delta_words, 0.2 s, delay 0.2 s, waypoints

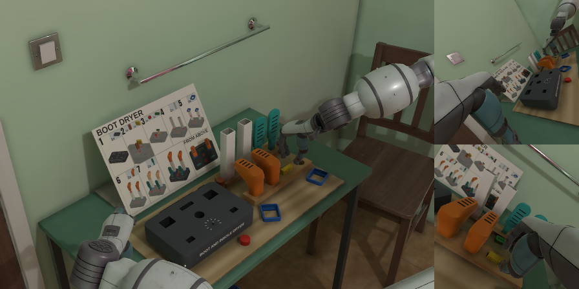R 248 1092 1486, -5 100 5, -71 -7 70, 29, tips 22 34 153, 30 82 154, 6 83 155. L -220 971 945, 0 91 42, 0 42 -91, 119, tips 22 14 152, 30 -130 154, 6 -130 154. Base. Camera 1183, 0 58 82, 100 0 0

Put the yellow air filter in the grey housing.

R left 8 down 4 near 7 close 1t500500500i500500500m500500500 L right 0 B500500500
